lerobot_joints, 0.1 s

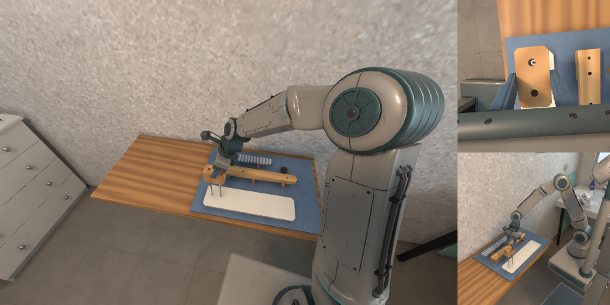R joints -11 25 32 114 9 33 116, 405 355 214, -5 36 -93, 99 11 -1, 43. Torso joints 580. Base. Camera 0 174 772, 66 21 -72, 30 -95 0
{"j1.pos": -11.4, "j2.pos": 25.4, "j3.pos": 32.2, "j4.pos": 113.8, "j5.pos": 8.8, "j6.pos": 32.9, "j7.pos": 116.4, "grip.pos": 40, "t1.pos": 579.7, "forward.pos": 0.0, "left.pos": 0.0, "turn_left.pos": 0.0}

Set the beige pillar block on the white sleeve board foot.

{"j1.pos": -11.8, "j2.pos": 26.5, "j3.pos": 31.8, "j4.pos": 114.4, "j5.pos": 8.6, "j6.pos": 31.2, "j7.pos": 116.2, "grip.pos": 30, "t1.pos": 579.8, "forward.pos": 0.0, "left.pos": 0.0, "turn_left.pos": 0.0}
